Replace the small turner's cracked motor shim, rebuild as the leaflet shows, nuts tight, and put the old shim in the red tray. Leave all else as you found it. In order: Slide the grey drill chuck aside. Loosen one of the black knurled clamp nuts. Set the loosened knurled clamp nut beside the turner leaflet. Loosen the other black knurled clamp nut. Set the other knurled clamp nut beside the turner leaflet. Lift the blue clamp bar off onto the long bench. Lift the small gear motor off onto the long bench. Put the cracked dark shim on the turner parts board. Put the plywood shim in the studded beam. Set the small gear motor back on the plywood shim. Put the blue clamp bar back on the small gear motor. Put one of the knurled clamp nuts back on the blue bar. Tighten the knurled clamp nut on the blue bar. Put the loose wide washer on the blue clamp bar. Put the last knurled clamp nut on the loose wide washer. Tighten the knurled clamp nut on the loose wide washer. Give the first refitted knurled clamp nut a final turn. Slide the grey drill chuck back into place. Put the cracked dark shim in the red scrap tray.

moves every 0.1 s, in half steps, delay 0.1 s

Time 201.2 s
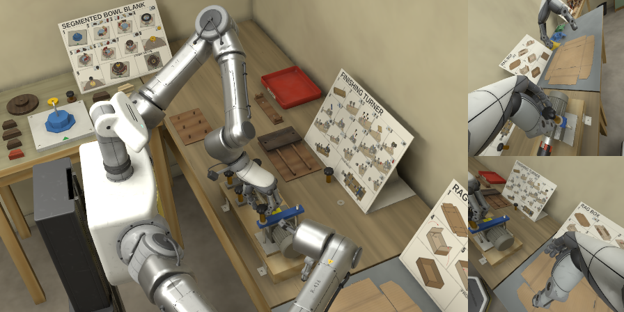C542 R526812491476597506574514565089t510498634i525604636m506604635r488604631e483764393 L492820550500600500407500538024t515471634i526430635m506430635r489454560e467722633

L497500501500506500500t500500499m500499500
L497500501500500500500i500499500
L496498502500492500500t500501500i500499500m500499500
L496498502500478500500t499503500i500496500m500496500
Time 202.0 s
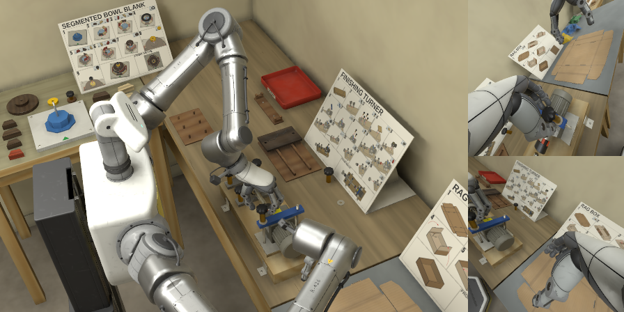C542 R526811491476597506574514565089t510498634i525604636m506604635r488604631e483763393 L492820550500600499400500507041t514478634i526422635m507420635r489456565e473721621

L498500499503394499500r500500504
L497498501503392499500e537508401
L496498502503392499500r500500502
L496498502502392501500
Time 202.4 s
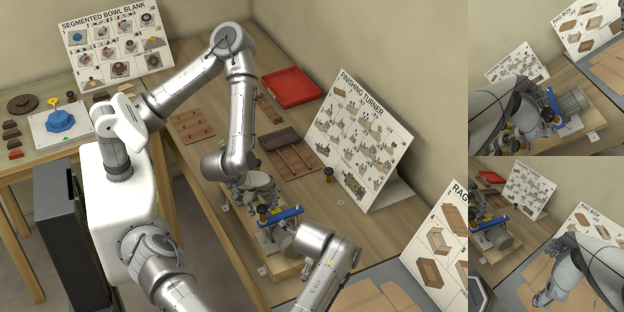C542 R526812490476597506574514565089t510498634i525604636m506604635r488604631e483764393 L492820549500600499423499436041t514478635i525421635m507420635r489457570e481722602

L496500502502392501500
L497500501502392501500e522528469
L497500501500392500500
L497500501500392500500
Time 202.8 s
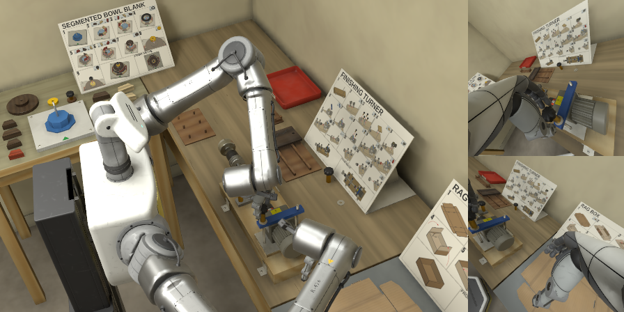C542 R526812491476597506574514565089t510498634i525604636m506604635r488604631e483763393 L492820549500600500490500400041t514478635i525421635m507420635r489457571e485728595

L498500503500392500500
L498500503500392500500e509530527
L498500503499392502500
L499500502499392502500
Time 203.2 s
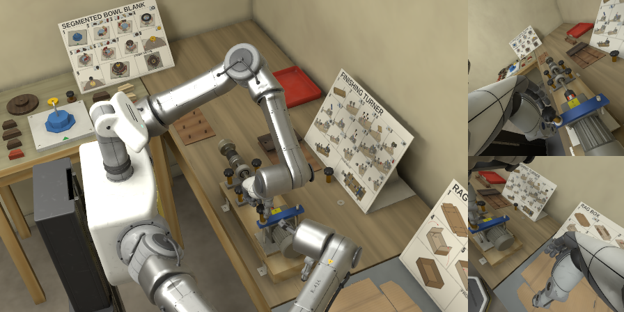C542 R526812491476597506574514565089t510498634i525604636m506604635r488604631e483763393 L492820550501600501563500422041t514478635i525421635m507420635r489457571e487734601

L499498502497392501500e493520561
L498500503498392499500
L496498502498392499500
L496498502497392501500
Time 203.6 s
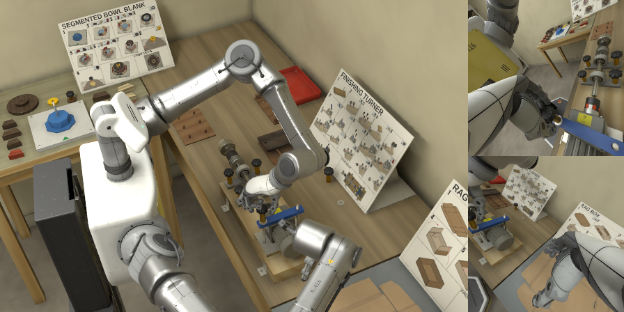C542 R526812491476597506574514565089t510498634i525604636m506604635r488604631e483764393 L492820550501600501599499489041t514478635i525421635m507420635r489457571e484736615

L499498502497392501500e462500585
L498500503497392501500
L498498503498392499500
L498498503497392498500
